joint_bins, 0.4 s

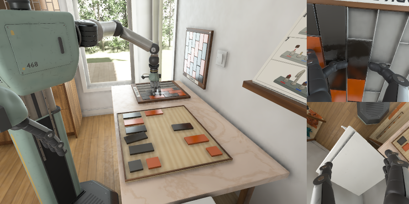R joints -36 135 44 116 -72 30 61, 469 -290 290, 0 0 -100, 0 100 0, 126, tips 0 -75 145, 23 74 147, 0 74 147, -23 74 147. L joints 81 113 -110 88 -62 7 20, 172 704 20, 1 -4 -100, -70 72 -3, 47, tips 0 34 129, 23 -100 131, 0 -30 130, -23 -102 130. Torso joints 790. Base. Camera 782 -355 520, -45 78 -44, 87 50 0

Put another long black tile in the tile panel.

128 128 128 128 128 128 128 255 128 128 128 128 128 128 128 128 128 128 128 128 125 133 142 135 117 126 130 108 128 128 128 128 128 128 128 127 129 128 128 127 128 128 128 128
